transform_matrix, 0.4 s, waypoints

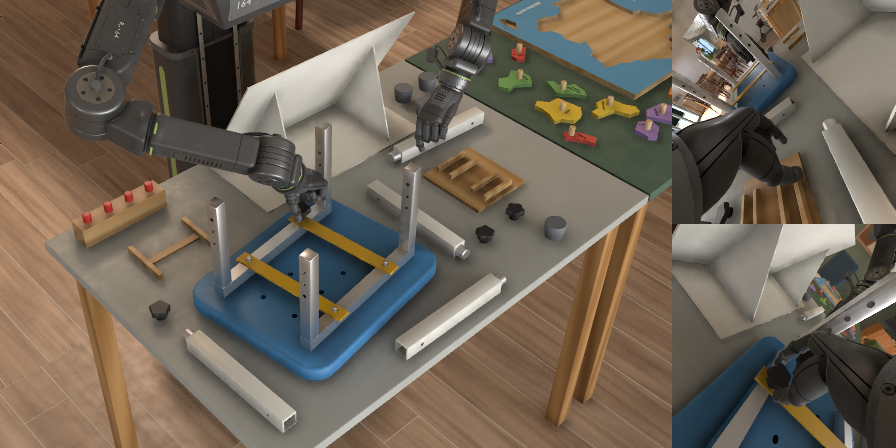R 410 -179 83, 0 0 -100, -26 96 0, 14, tips 5 21 105, 22 59 105, 5 38 59, -9 35 52, -18 34 47. L 414 158 70, 1 0 -100, -15 99 0, 23, tips 13 -15 105, 13 -64 105, 5 -36 62, -8 -34 55, -18 -33 50. Base. Camera 1412 -1037 1203, -55 52 -66, 68 73 1
right matrix: -0.965 -0.264 0.002 0.410 -0.264 0.965 0.002 -0.179 -0.002 0.002 -1.000 0.083; gripper: 0.014; thumb: 0.005 0.021 0.105; index: 0.022 0.059 0.105; middle: 0.005 0.038 0.059; ring: -0.009 0.035 0.052; little: -0.018 0.034 0.047
left matrix: -0.988 -0.154 0.006 0.414 -0.154 0.988 -0.002 0.158 -0.006 -0.003 -1.000 0.070; gripper: 0.023; thumb: 0.013 -0.015 0.105; index: 0.013 -0.064 0.105; middle: 0.005 -0.036 0.062; ring: -0.008 -0.034 0.055; little: -0.018 -0.033 0.050
base: 0.000 0.000 0.000

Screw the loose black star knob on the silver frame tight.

right matrix: -0.965 -0.262 0.002 0.410 -0.262 0.965 0.002 -0.179 -0.003 0.001 -1.000 0.083; gripper: 0.002; thumb: 0.018 0.036 0.100; index: 0.015 0.044 0.100; ring: -0.009 0.035 0.051
left matrix: -0.988 -0.154 0.006 0.414 -0.154 0.988 0.000 0.158 -0.006 -0.001 -1.000 0.070; thumb: 0.013 -0.015 0.104; index: 0.012 -0.064 0.105; middle: 0.005 -0.037 0.061; little: -0.018 -0.033 0.049
